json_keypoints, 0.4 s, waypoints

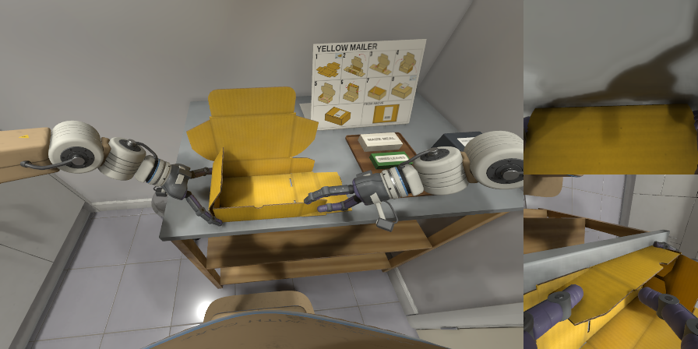R 331 -157 882, 12 79 -61, -8 62 78, 53, tips 0 -35 146, 0 35 147. L 403 86 836, 1 -71 -71, 100 2 0, 126, tips 0 81 142, 0 -77 143. Base. Head -5 52. Camera 101 -7 1304, 62 -5 -79, -8 -100 0
{"right": {"points": [317.1, -251.5, 954.6, 334.1, -179.4, 853.4, 328.3, -134.7, 910.4], "thumb": [0.0, -34.8, 146.0], "index": [0.0, 34.5, 146.9]}, "left": {"points": [401.7, 170.8, 920.9, 476.3, 87.2, 836.2, 330.3, 84.4, 836.2], "thumb": [0.0, 81.3, 142.0], "index": [0.0, -77.1, 143.0]}, "base": [0.0, 0.0, 0.000], "head": [-0.079, 0.901]}

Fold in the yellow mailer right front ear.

{"right": {"points": [367.6, -219.3, 953.8, 376.5, -145.1, 853.1, 367.5, -101.5, 910.8], "thumb": [0.0, -34.9, 146.0], "index": [0.0, 34.7, 146.9]}, "left": {"points": [401.8, 170.7, 920.3, 476.0, 87.1, 835.1, 329.9, 84.4, 835.9], "thumb": [0.0, 50.0, 151.2], "index": [0.0, -29.4, 150.9]}, "base": [-0.1, 0.0, 0.000]}
